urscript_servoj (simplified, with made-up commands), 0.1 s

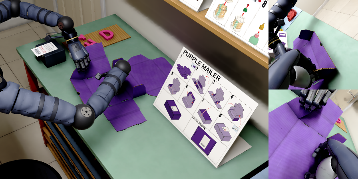R joints 59 22 -63 69 85 -66 -50, 583 -37 16, 2 0 -100, 10 100 0, 28, tips 15 15 123, 15 74 124, 6 44 73, -10 40 65, -21 40 58. L joints 66 48 -77 108 90 -56 -36, 468 101 73, 9 0 -100, -4 100 0, 0, tips 16 -39 124, 20 -51 124, 3 -52 126, -13 -53 122, -27 -49 109. Torso joints 681. Base. Camera 96 -1261 1182, 33 67 -67, 90 -44 -1
right: servoj([1.0264, 0.3785, -1.0993, 1.2122, 1.4853, -1.1473, -0.8711])
right: rq_move(180)
right: set_thumb([0.015, 0.015, 0.123])
right: set_index([0.015, 0.074, 0.124])
right: set_middle([0.006, 0.044, 0.073])
right: set_ring([-0.010, 0.040, 0.065])
right: set_little([-0.021, 0.040, 0.058])
left: servoj([1.1534, 0.8375, -1.3410, 1.8804, 1.5748, -0.9832, -0.6363])
left: rq_move(255)
left: set_thumb([0.016, -0.039, 0.124])
left: set_index([0.020, -0.051, 0.124])
left: set_middle([0.003, -0.052, 0.126])
left: set_ring([-0.013, -0.053, 0.122])
left: set_little([-0.027, -0.049, 0.109])
set_torso([0.681])
set_base([0.000, 0.000, 0.0000])

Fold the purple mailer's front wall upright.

right: servoj([0.9928, 0.3604, -1.1039, 1.1444, 1.4958, -1.1275, -0.9338])
right: rq_move(155)
right: set_thumb([0.015, 0.011, 0.124])
right: set_index([0.015, 0.083, 0.126])
right: set_ring([-0.010, 0.041, 0.064])
left: servoj([1.1781, 0.7375, -1.3231, 1.6606, 1.7282, -1.0941, -0.7306])
left: set_thumb([0.021, -0.078, 0.102])
left: set_index([0.019, -0.033, 0.114])
left: set_middle([0.005, -0.038, 0.118])
left: set_ring([-0.011, -0.044, 0.118])
set_torso([0.680])
set_base([0.000, 0.000, -0.0005])
